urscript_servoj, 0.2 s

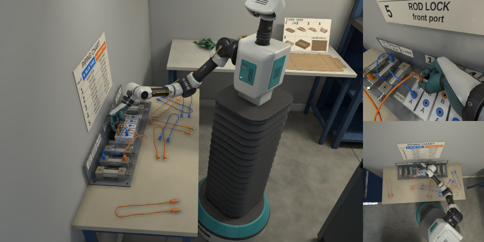R joints 21 30 87 39 -59 44, 593 -375 941, 31 55 -77, 84 -54 -5, 0, tips 15 37 124, 16 59 125, 6 45 62, -10 43 56, -22 42 51. Torso joints 399. Base. Camera 1092 661 1864, -53 -58 -61, -75 66 2
servoj([0.3640, 0.5261, 1.5161, 0.6772, -1.0222, 0.7707])
rq_move(254)
set_thumb([0.015, 0.037, 0.124])
set_index([0.016, 0.059, 0.125])
set_middle([0.006, 0.045, 0.062])
set_ring([-0.010, 0.043, 0.056])
set_little([-0.022, 0.042, 0.051])
set_torso([0.399])
set_base([0.000, 0.000, 0.0000])

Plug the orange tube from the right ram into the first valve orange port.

servoj([0.3597, 0.5208, 1.5073, 0.6753, -1.0112, 0.7638])
rq_move(255)
set_thumb([0.017, 0.061, 0.114])
set_index([0.020, 0.034, 0.114])
set_ring([-0.010, 0.042, 0.056])
set_base([0.000, 0.000, 0.0002])
